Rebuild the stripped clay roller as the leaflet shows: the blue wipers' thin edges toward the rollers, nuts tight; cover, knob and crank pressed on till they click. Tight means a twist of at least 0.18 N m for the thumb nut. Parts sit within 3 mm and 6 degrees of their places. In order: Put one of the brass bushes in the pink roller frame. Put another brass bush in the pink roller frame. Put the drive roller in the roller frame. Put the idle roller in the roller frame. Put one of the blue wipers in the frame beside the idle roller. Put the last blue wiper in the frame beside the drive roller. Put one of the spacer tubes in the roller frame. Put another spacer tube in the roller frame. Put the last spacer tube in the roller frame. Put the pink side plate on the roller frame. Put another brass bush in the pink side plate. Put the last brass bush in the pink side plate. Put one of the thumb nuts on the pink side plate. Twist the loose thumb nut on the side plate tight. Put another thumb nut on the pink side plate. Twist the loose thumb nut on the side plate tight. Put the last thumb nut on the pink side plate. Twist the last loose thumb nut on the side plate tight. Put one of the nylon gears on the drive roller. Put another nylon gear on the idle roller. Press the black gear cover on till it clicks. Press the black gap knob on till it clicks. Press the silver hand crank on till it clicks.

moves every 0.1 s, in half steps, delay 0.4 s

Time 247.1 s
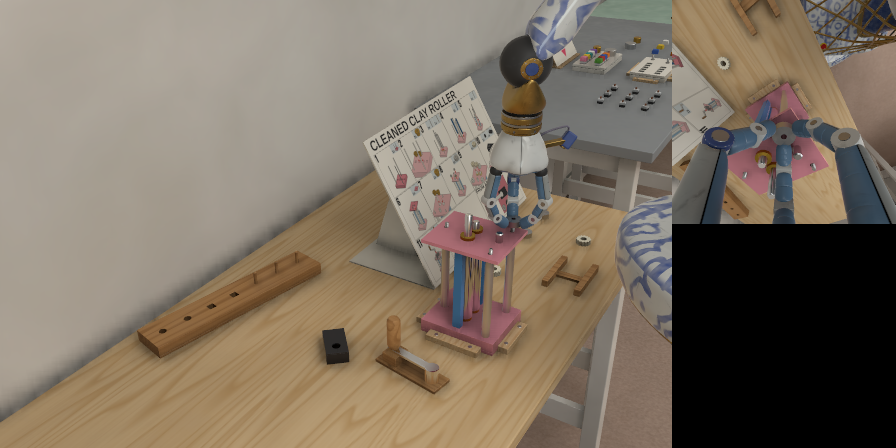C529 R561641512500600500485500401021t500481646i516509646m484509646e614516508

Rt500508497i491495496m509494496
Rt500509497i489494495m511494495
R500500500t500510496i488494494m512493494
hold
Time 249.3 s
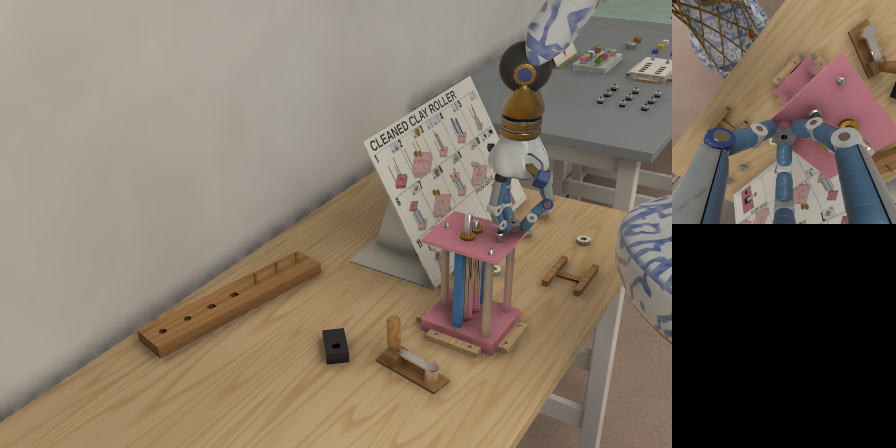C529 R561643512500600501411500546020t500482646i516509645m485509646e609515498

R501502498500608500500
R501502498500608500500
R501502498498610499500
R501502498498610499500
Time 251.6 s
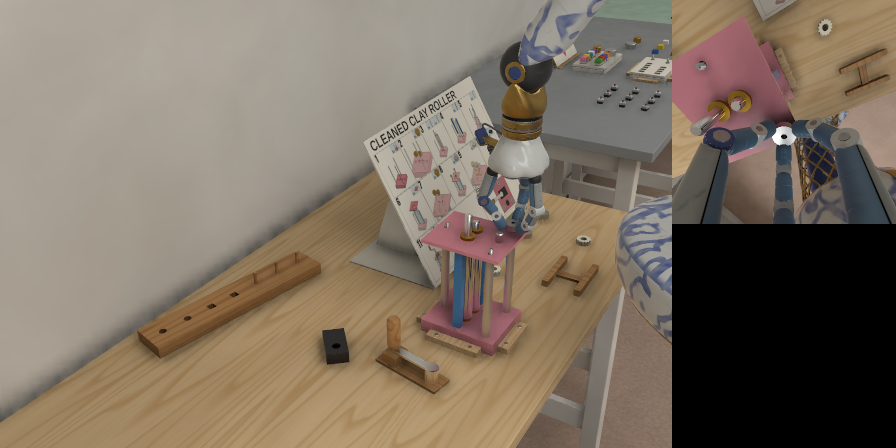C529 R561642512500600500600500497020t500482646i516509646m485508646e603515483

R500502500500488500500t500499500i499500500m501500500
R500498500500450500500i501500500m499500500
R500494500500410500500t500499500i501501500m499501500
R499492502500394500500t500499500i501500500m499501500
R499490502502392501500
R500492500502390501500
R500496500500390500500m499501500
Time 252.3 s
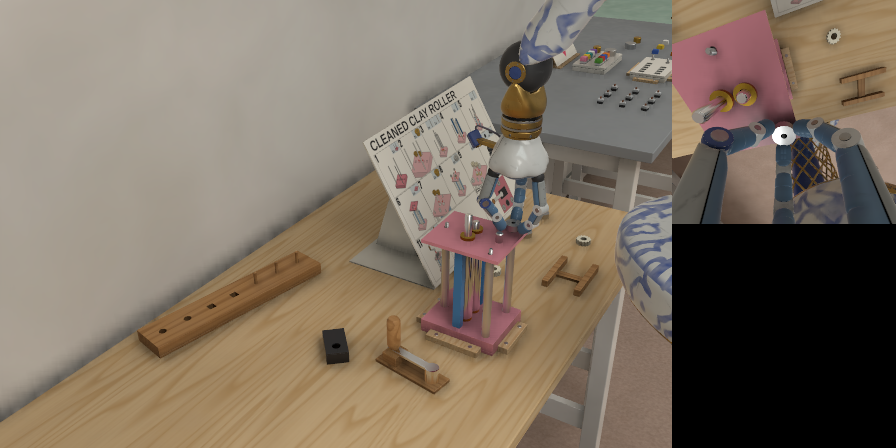C529 R561642512500600500597500523024t500480646i517511646m483509647e603515484

R499500502500392500500t500499500i501501500m498501500
R499500502499392502500
R502500501500392500500t500499500i502501500m498501500
R500500500500390500500t500499500m499501500
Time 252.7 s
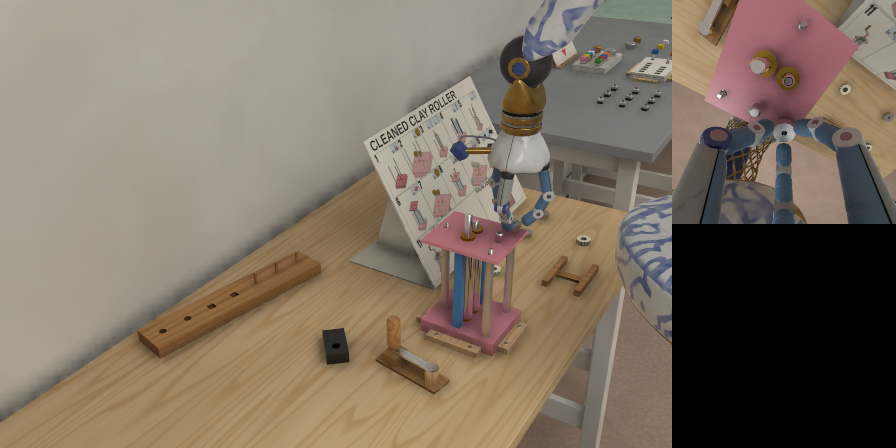C529 R561641512500600501549499587025t500479646i518510646m483510647e606514488

R500500500500392500500
R500500500500392500500
R500498500500390500500
R500500500500390500500
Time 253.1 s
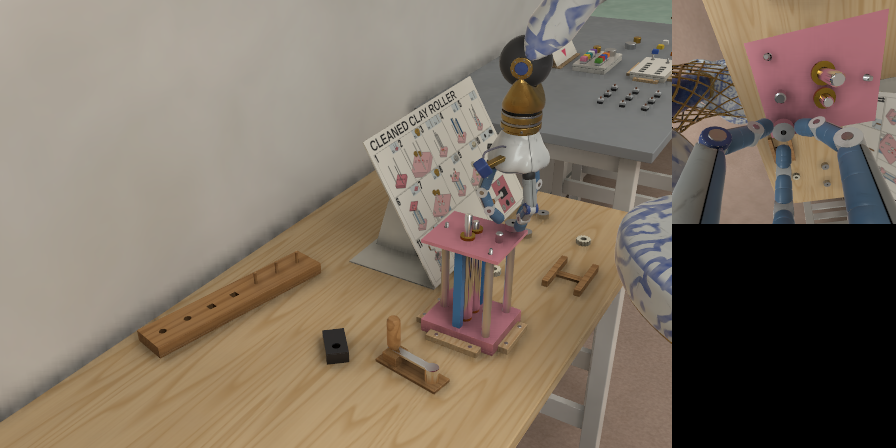C529 R561641512500600500469500595028t500478646i519511646m481511647e608514492

R500500500500392500500
R500500500500392500500
R500500500500390500500
R502500501500392500500
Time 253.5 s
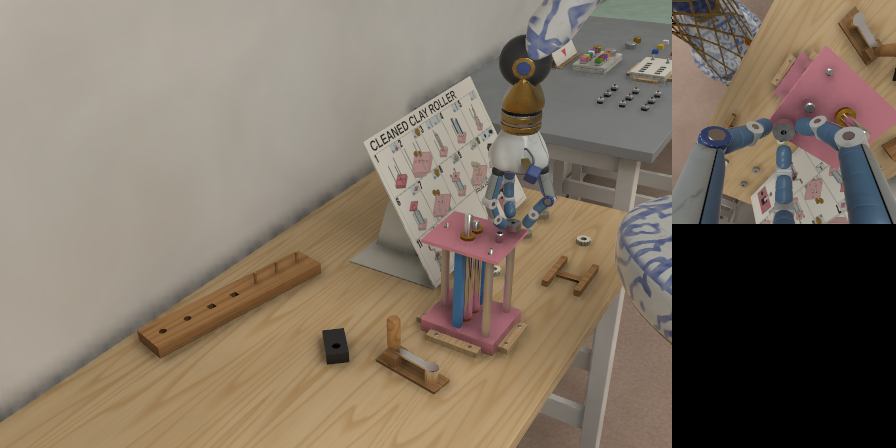C529 R561641512500600500405500531029t500478646i520511646m480511647e610514497

R499504502500392500500
R500508500500392500500
R500510500500392500500
R500508500502398501500t500502500i498499500m502499500e501506520
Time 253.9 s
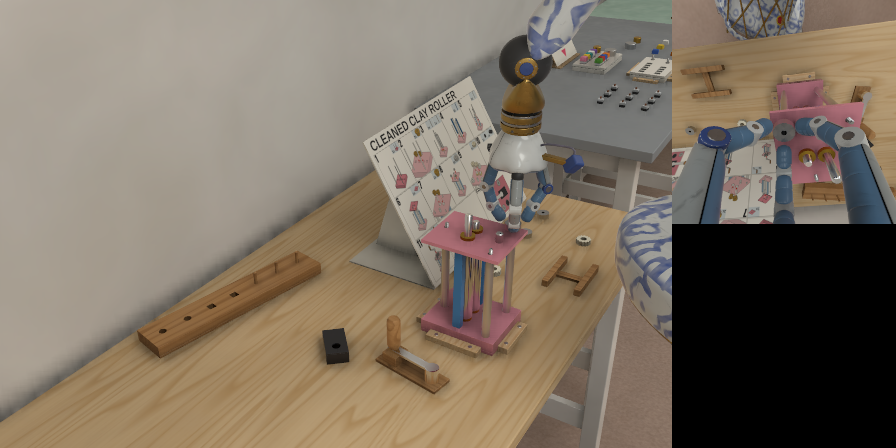C529 R561641512500600500408500460029t500478646i520511646m480511647e611514500

R500504500499436502500t500504500i496498500m504497500e501502510
R500502500500476500500t500504500
Rt500501500i499500500m501499500
R500500500500500500500t500503498i495497497m506497497
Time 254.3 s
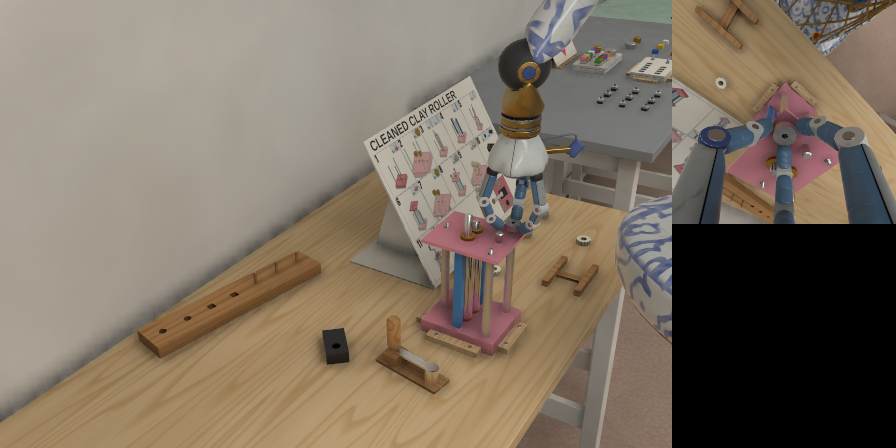C529 R561642512500600500466500406029t500478646i520511646m480511647e612516506

Rt500508496i488493494m512493493
Rt500513494i482490490m518490489
R500500500500508500500t500509496i487492493m514492493
R500498500500546500500t500507497i489494494m512494494
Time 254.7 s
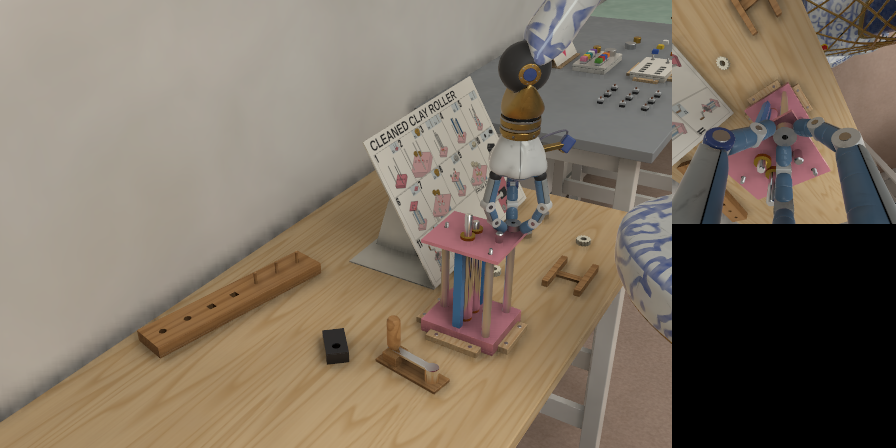C529 R561643512500600500486500401024t500481646i518510647m483510647e612516507

R500498500500588500500
R500500500500606500500t500508497i487494494m512492494
R500500500500610500500t500509495i485493492m513491492
R500500500500610500500t500511495i483492491m515490491
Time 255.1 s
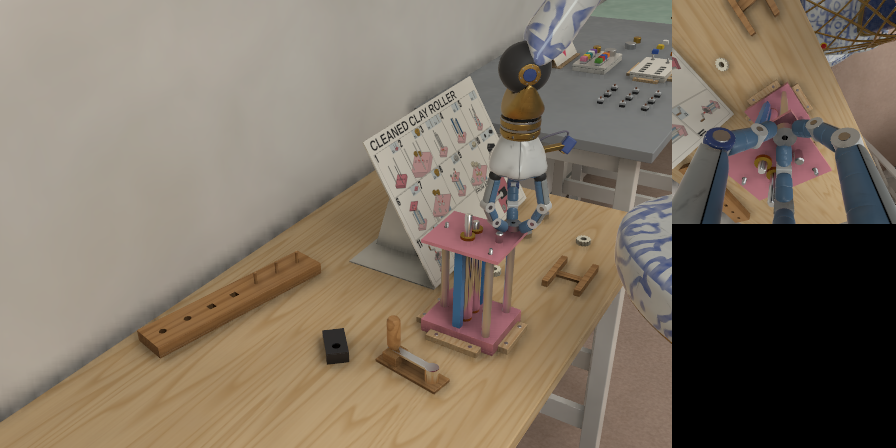C529 R561643512500600500479500402020t500483645i516509646m485509646e612516507

R500500500500610500500t500512494i482492490m516490490
R500498500500610500500m516491491
R500500500500610500500
R500500500499610502500
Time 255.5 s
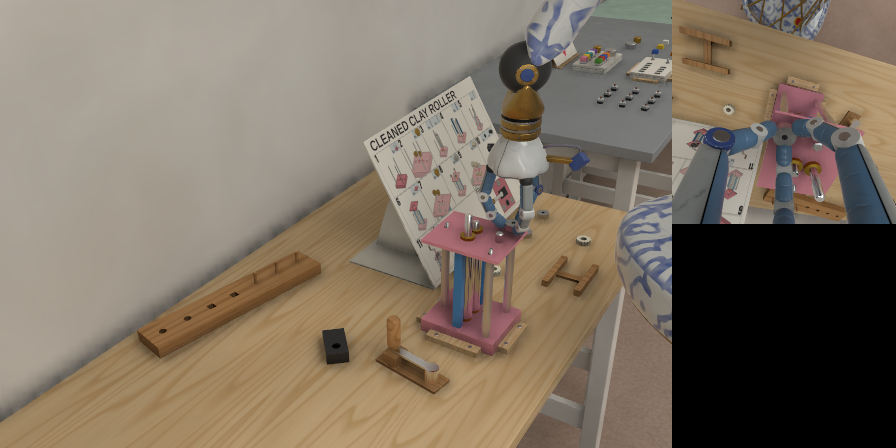C529 R561643512500600500416500446020t500483645i517509645m485509645e610515502

R500498500499610502500
R500500500498608499500
R498500499498610499500
R498500499500610500500
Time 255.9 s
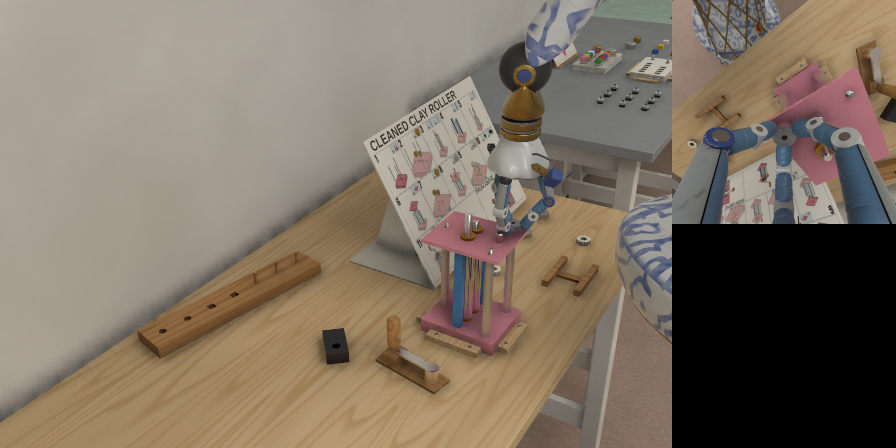C529 R561643512500600500404500527019t500483645i516508645m485508645e608515498

R500500500500610500500
R500500500500608500500
R500500500500608500500
R500500500498610499500
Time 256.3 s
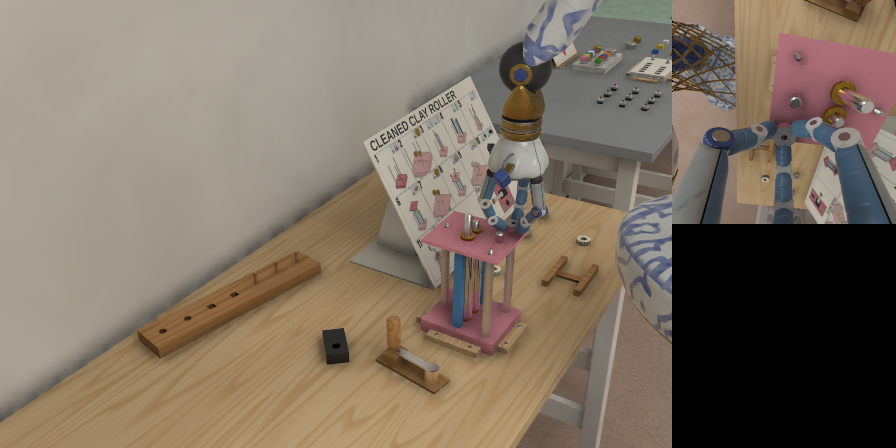C529 R561643512500600500456500590019t500483645i516509645m485508645e606515493

R500500500498610499500
R500500500501610498500
R500502500501610498500
R500502500500608500500
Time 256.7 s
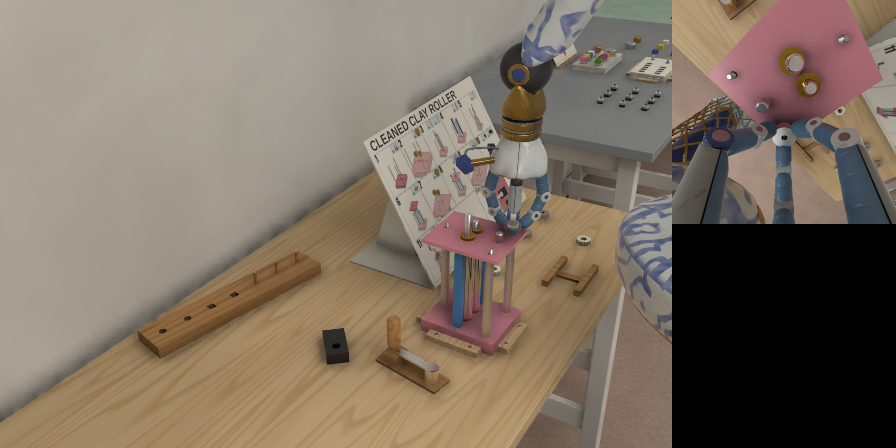C529 R561643512500600500536500593019t500483645i516509645m485508645e605515489

R500500500500602500500
R500500500500564500500
hold
Rt500510496i486494493m513492493
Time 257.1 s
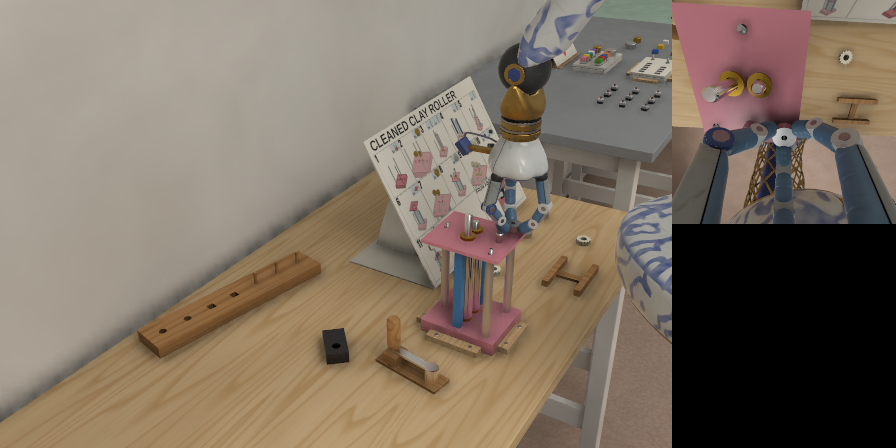C529 R561643512500600500597500526019t500483645i516509645m485508645e602516483

Rt500507497i489495495m510494495
Rt500506497i491496496m508495496
Rt500502499i497499499m503498499
R502500501498490499500t500500499i501500500m500501500
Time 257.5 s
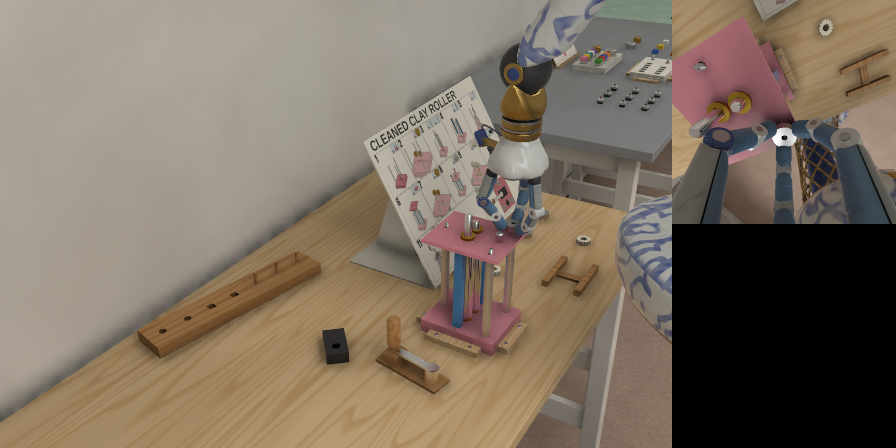C529 R561643512499600500600501497019t500483645i516509645m485508645e601516481

R502496501500450500500t500499500i501500500m499501500
R500492500502412501500t500499500i501500500
R500490500502394501500
R500490500500390500500
R500494500500392500500
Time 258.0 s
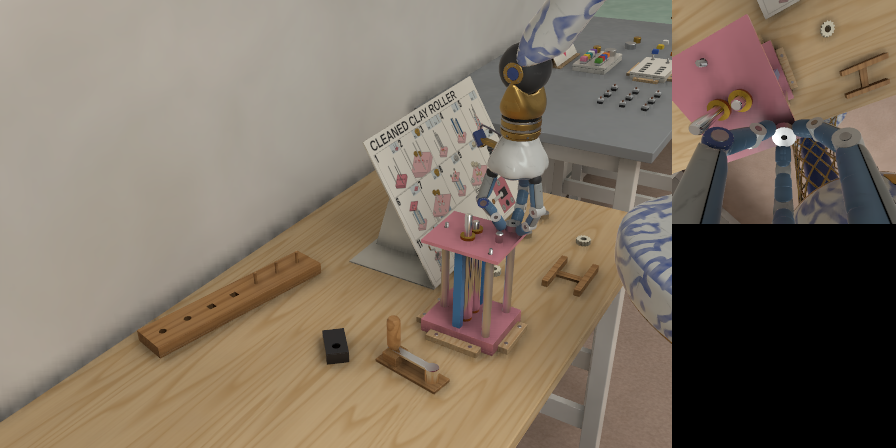C529 R561643512500600500600500506022t500481645i517510646m483509646e602516481

R500496500500392500500t500499500i501501500m498501500
R499498502500392500500t500498501i501501501
R499500502499390502500i502502501m498502501
R500500500499392502500t500498501
